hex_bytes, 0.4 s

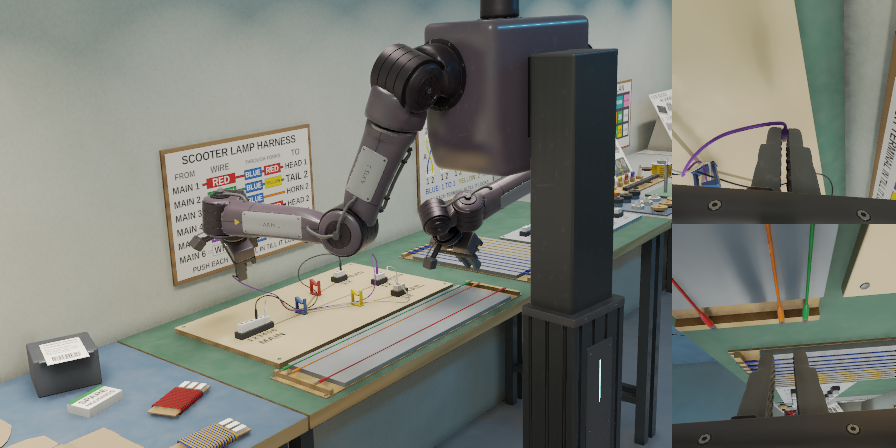R 299 589 1920, 48 71 52, -74 0 67, 15. L -244 546 1793, -1 87 49, -43 -45 78, 4. Base. Camera 1442, -1 24 97, 100 5 0

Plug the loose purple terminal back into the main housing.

800800800800800800DD47BF7BA7627DB90CB68FFF800800800
